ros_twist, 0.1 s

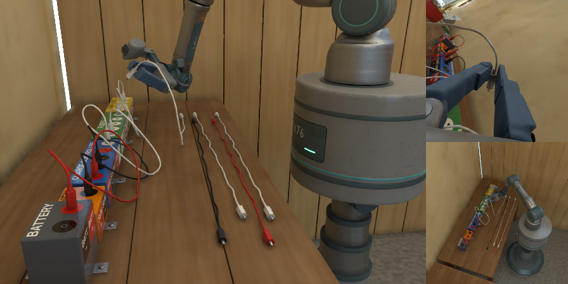R 535 -267 1010, 64 72 29, 39 -62 68, 11. Base. Camera 670 762 1160, -31 -89 -34, -95 33 0

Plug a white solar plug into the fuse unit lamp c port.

twist: {linear: {x: 0.066, y: -0.219, z: -0.041}, angular: {x: 0.85, y: 0.49, z: -0.89}}
gripper: {position: 0.000}
cmd_vel: {linear: {x: 0.000, y: 0.000}, angular: {z: 0.00}}
